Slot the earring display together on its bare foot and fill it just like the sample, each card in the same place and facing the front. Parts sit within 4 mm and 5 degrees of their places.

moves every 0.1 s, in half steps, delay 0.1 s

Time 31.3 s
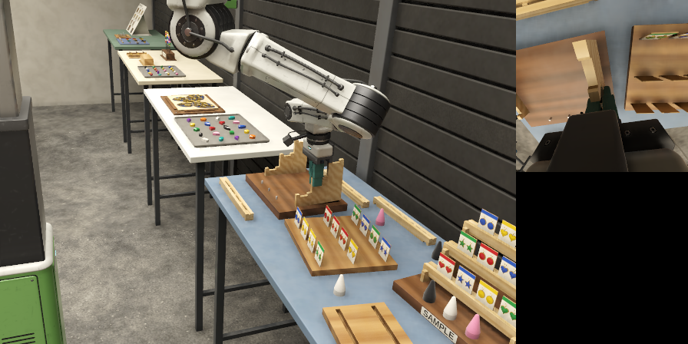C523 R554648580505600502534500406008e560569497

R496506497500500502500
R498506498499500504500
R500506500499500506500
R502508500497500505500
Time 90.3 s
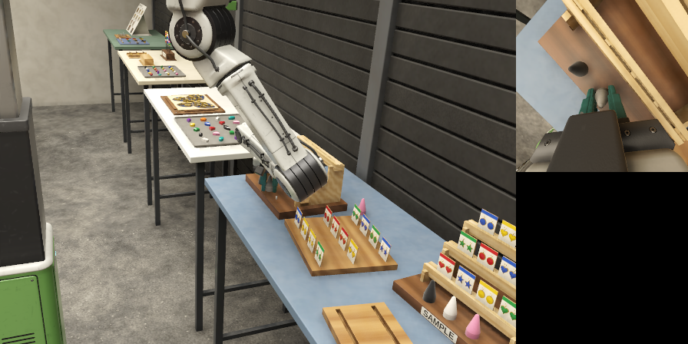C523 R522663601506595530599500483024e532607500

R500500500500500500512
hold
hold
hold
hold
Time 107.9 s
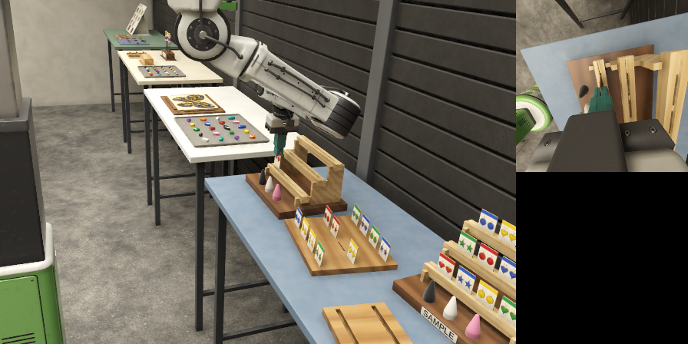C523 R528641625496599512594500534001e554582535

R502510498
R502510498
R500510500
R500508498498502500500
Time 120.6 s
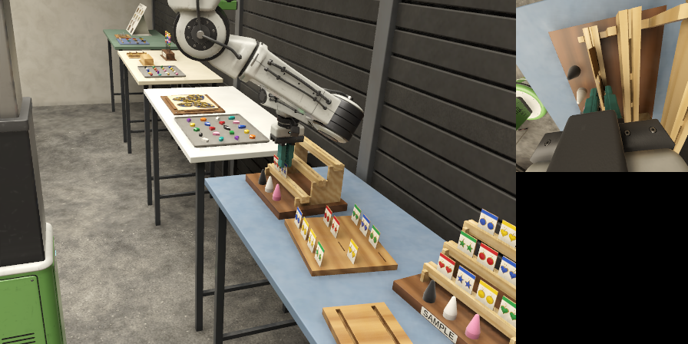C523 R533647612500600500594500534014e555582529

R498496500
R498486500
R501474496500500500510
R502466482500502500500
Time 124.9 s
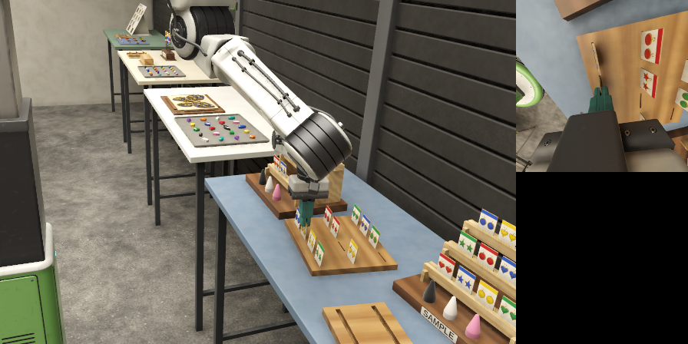C523 R542657536499600500598501519001e533574455

R500486500
R500470500
R501444504
R503424513502498498500
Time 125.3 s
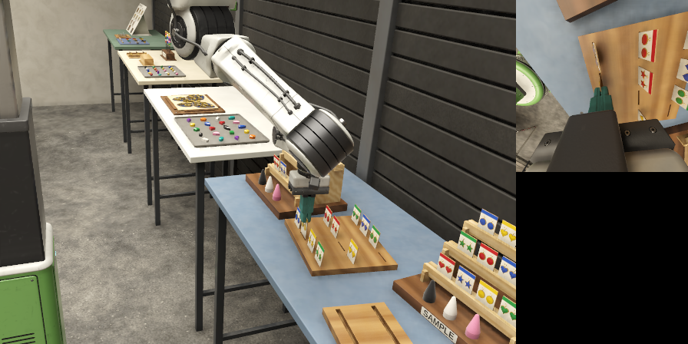C523 R542653536500600500598501518001e533572454

R512420541504496499500
R517428567504494501500
R518446590504492503500
R514464601505492503500
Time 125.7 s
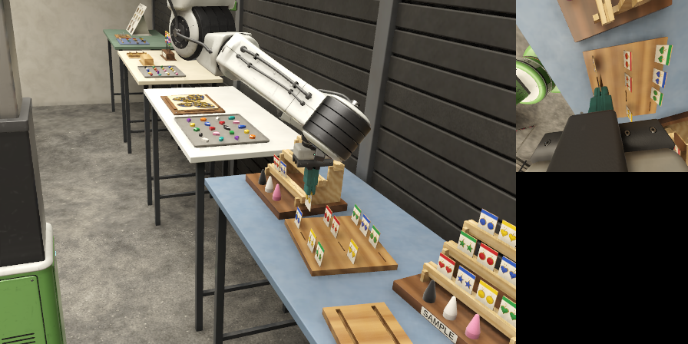C523 R545637546500600502598500522001e541567458

R508480610506494501500
R501490611506494501500
R491500611506492501500
R483508609506492501500
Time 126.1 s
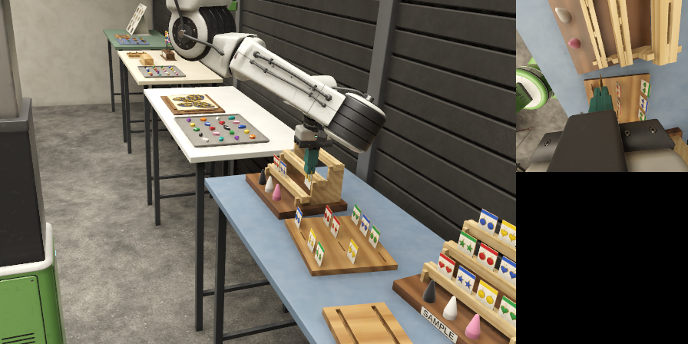C523 R546633570498600506596501527001e553569478

R475514607506494501500e522524599
R471520598506494501500e513522593
R473526578506494501500e505522573
R478528557506494501500
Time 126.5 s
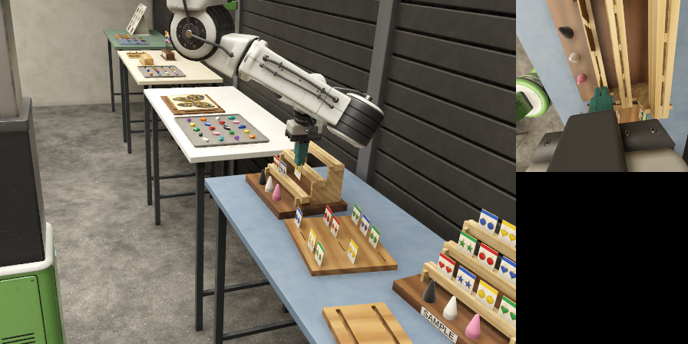C523 R541637592496599509595501532001e558575500

R485522532
R493516513502498498500
R497510504
R500504500
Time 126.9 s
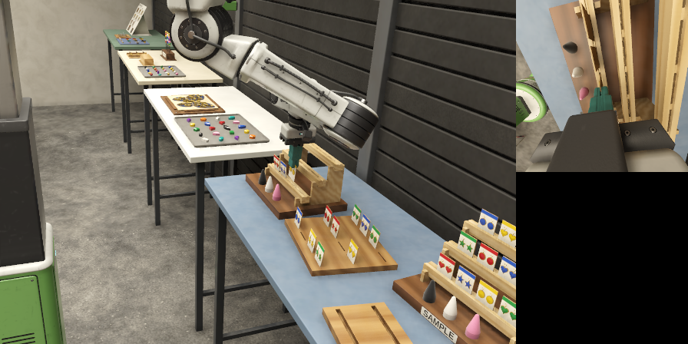C523 R538641598496599511594500534001e558578507

hold
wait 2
R500500500
R498506498
R498510498500500502500
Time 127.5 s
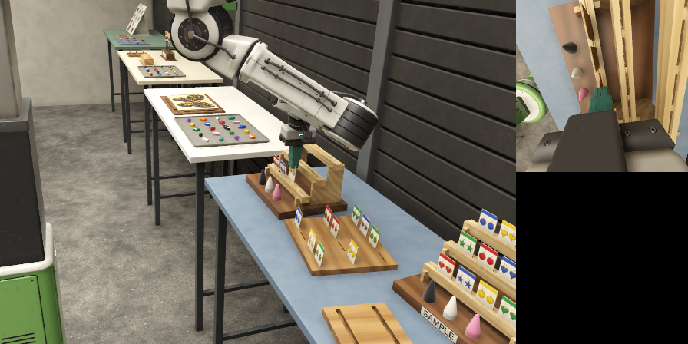C523 R538642598496599512594500534001e558579507

R500510498
R500508498
R501508496498500500500
R500508498495500497500
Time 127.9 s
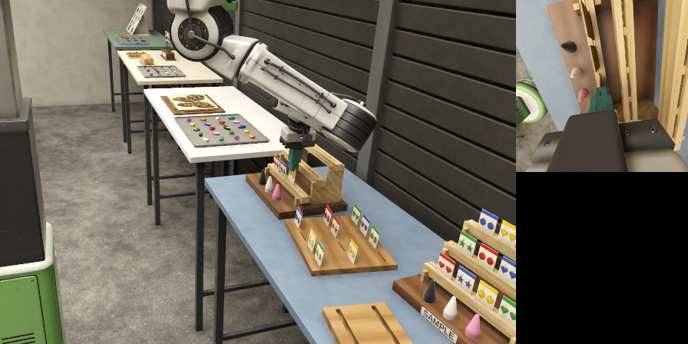C523 R538644598495599511594501534001e557580507

R500508502491500496500
R499508504489500496500
R499508504489500496500
R497506504491500496500
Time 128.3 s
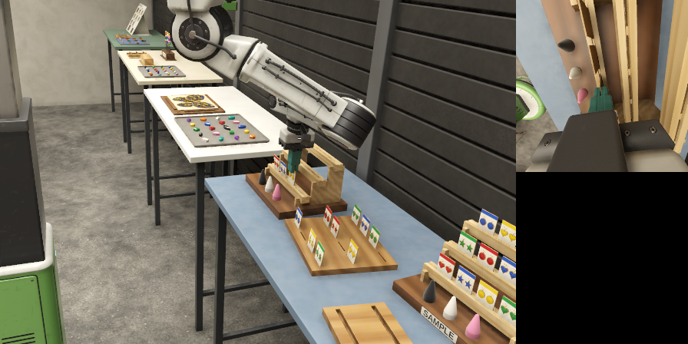C523 R538646598498600505594501534001e558579513

R497506505493500496500
hold
R500500502498500500500
hold
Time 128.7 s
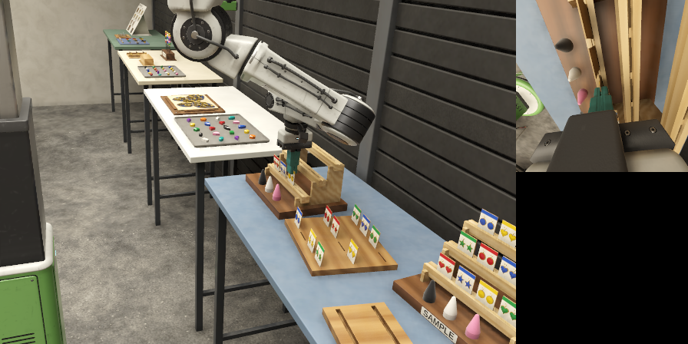C523 R538647599500600500594500534001e558579516

hold
R500500500500500500513
hold
hold
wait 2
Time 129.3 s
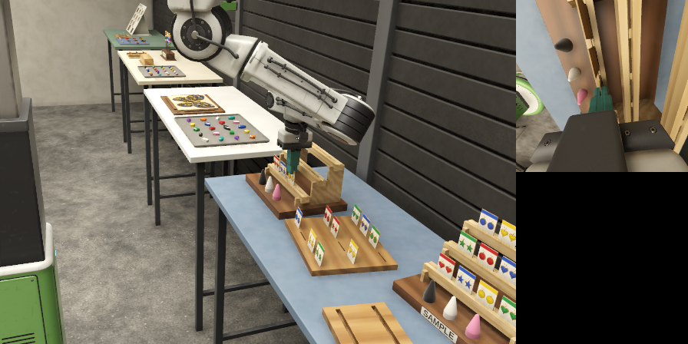C523 R538647599500600500594501534003e558579516

hold
hold
hold
R498494500
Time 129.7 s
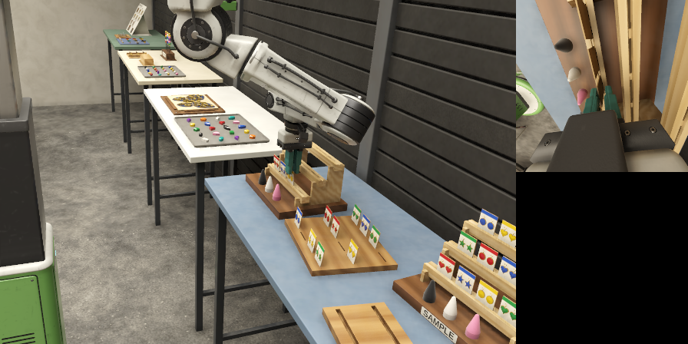C523 R538647599500600500594501534014e558579516

R498484500
R503472495500502500510
R510462482
R520460461500504500500
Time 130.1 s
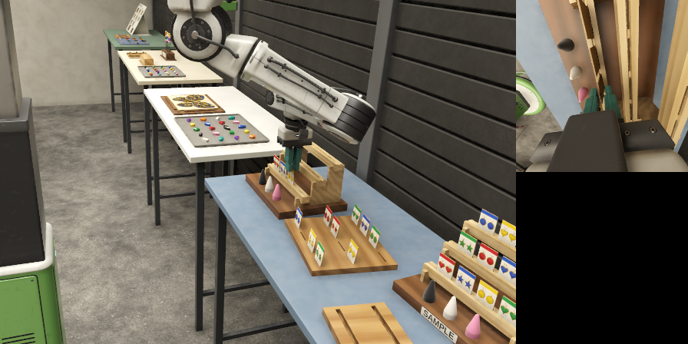C523 R538644598500600500594500534014e559578516

R536470438500508500500
R549482422500508500500e498476412
R556494418500506500500e495474409
R564502421500506500500
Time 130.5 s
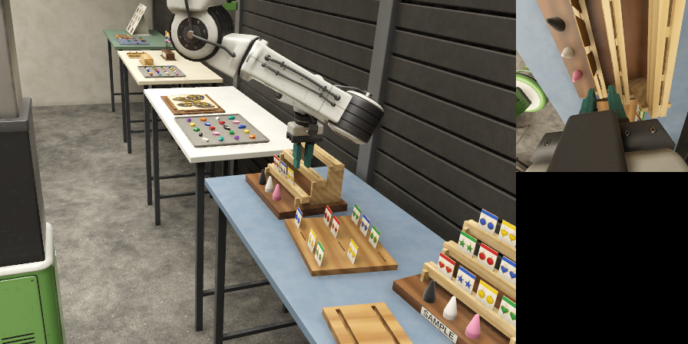C523 R545637586500600500596500530024e559573502

R571508427500508500500
R578512433500508500500
R580520439500506500500
R581526445500506500500
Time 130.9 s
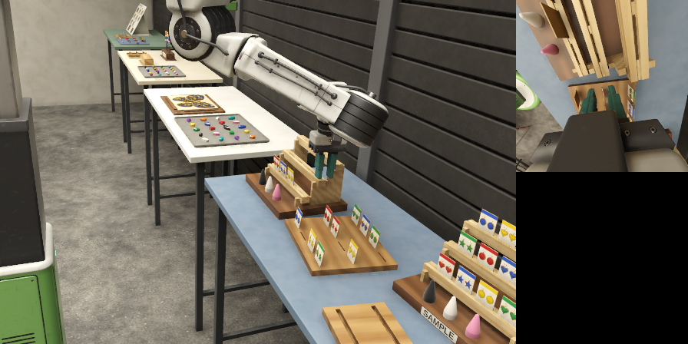C523 R560639571500600501597500525024e556570485

R579532455500508500500
R571534466
R552538478500504500500e498504502
R531534488500504500500e499506506
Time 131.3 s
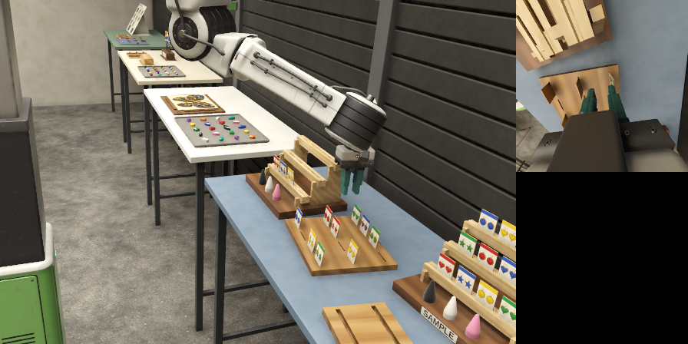C523 R578647560499600501598501520024e554570480

R513526495
R502516498
hold
hold
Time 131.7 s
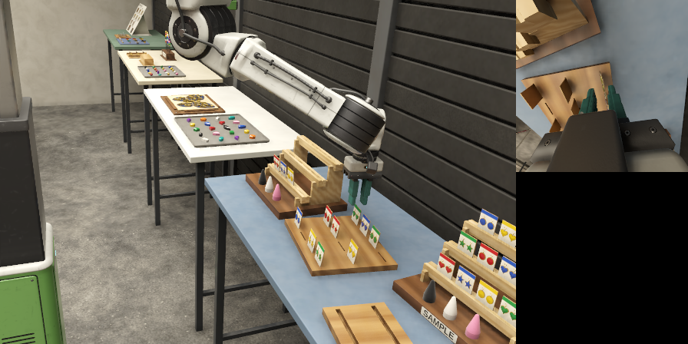C523 R581652559499600500598501518024e553571480

hold
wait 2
R500506500
R500514500498500498500
R500520500
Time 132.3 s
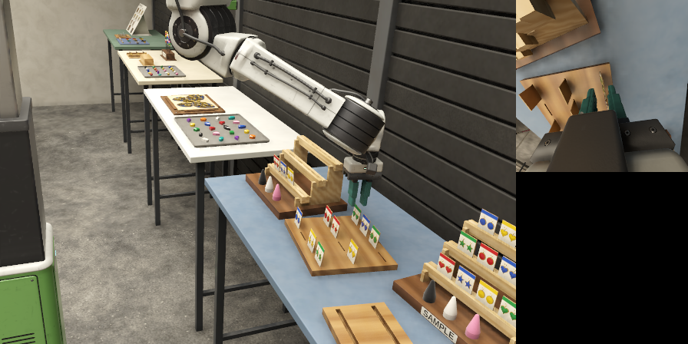C523 R581653559499600500598501518024e553571481

R498522500
R498518500
R500512500
hold
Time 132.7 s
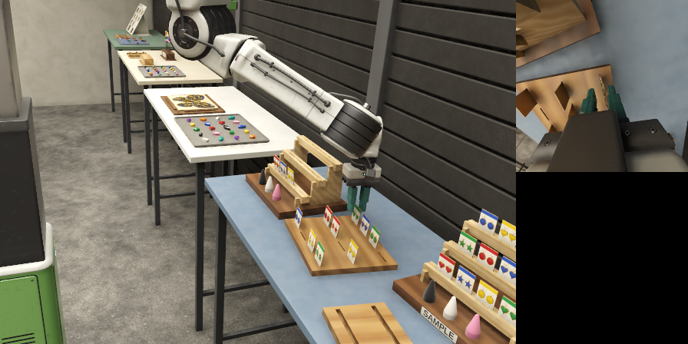C523 R581657559500600500598500518024e553574482

R500502500
R500500500500500500476
hold
hold
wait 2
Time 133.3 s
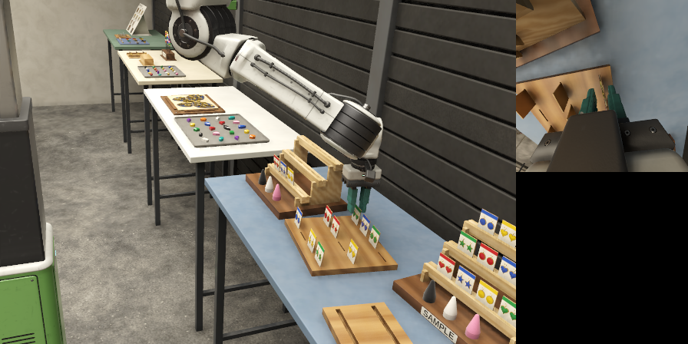C523 R581657559500600500598500518019e552574482

hold
hold
hold
R500498500
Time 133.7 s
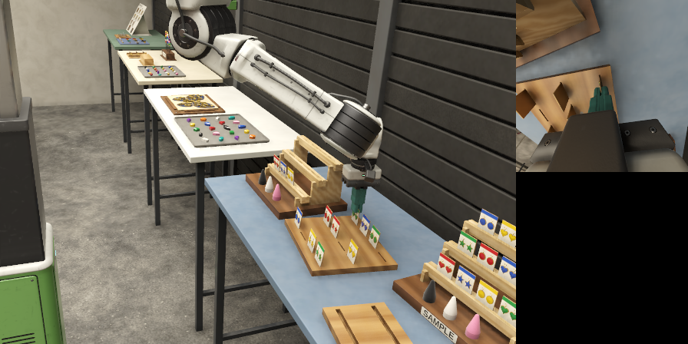C523 R581657559500600500598500518001e552574482

R500488500
R498472502
R489450502502498500500
R475434503e506468481
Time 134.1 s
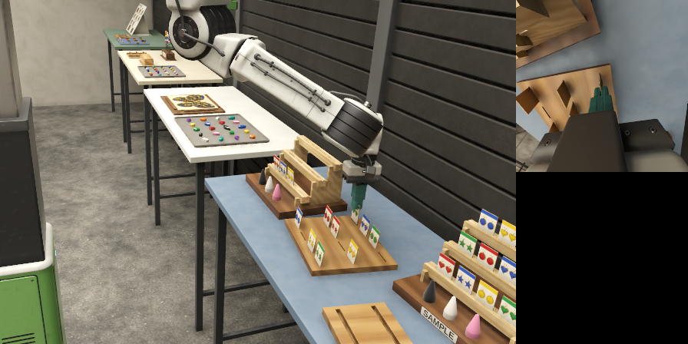C523 R581653559500600500598500519001e553573481

R451432510504496501500e504470480
R429438518504494501500
R413450523504494503500
R408462530505494503500
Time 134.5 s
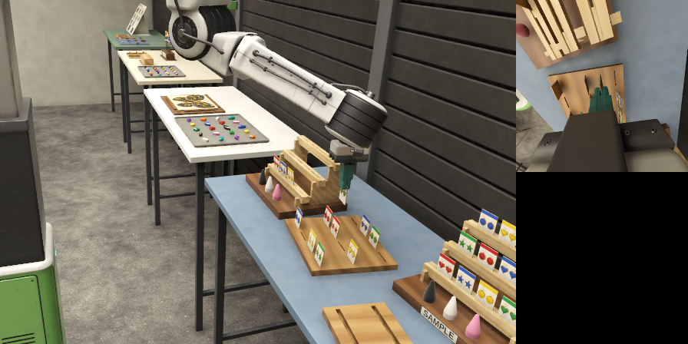C523 R569639562500600503598500522001e553568477

R407476542506492501500
R411488553506490501500
R425500566505490503500
R442512572507492504500
